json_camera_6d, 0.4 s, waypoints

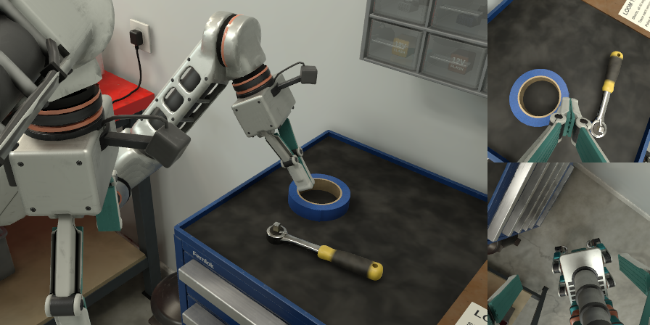R -144 116 522, 0 84 55, 4 55 -83, 144. L 102 30 906, 46 83 32, -37 51 -78, 0. Camera 603, 0 -84 -55
{"right": {"position": [-0.144, 0.116, 0.522], "rotation": [0.999, -0.020, 0.037, 0.042, 0.550, -0.834], "gripper": 0.144}, "left": {"position": [0.102, 0.030, 0.906], "rotation": [0.808, -0.236, -0.540, -0.371, 0.508, -0.777], "gripper": 0.000}}

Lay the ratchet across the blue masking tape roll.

{"right": {"position": [-0.144, 0.116, 0.522], "rotation": [0.999, -0.020, 0.037, 0.042, 0.550, -0.834], "gripper": 0.144}, "left": {"position": [0.095, 0.062, 0.859], "rotation": [0.802, -0.102, -0.588, -0.477, 0.483, -0.734], "gripper": 0.058}}
